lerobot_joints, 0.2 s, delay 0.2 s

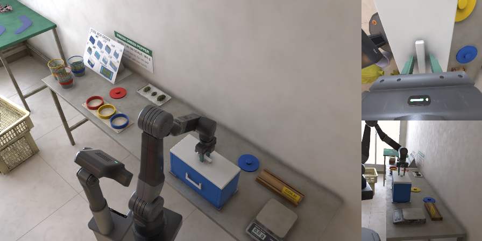R joints 8 21 101 0 58 -81, 436 -121 1024, 0 0 -100, 96 -29 0, 40. Torso joints 481. Base. Camera -484 -436 2261, 63 31 -71, 44 -90 0
{"j1.pos": 8.3, "j2.pos": 21.3, "j3.pos": 100.6, "j4.pos": -0.1, "j5.pos": 58.1, "j6.pos": -81.1, "grip.pos": 36, "t1.pos": 480.8, "forward.pos": 0.0, "left.pos": 0.0, "turn_left.pos": 0.0}

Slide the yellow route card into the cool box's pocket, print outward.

{"j1.pos": 8.5, "j2.pos": 19.5, "j3.pos": 98.9, "j4.pos": -0.1, "j5.pos": 61.5, "j6.pos": -81.3, "grip.pos": 36, "t1.pos": 480.8, "forward.pos": 0.0, "left.pos": 0.0, "turn_left.pos": 0.0}
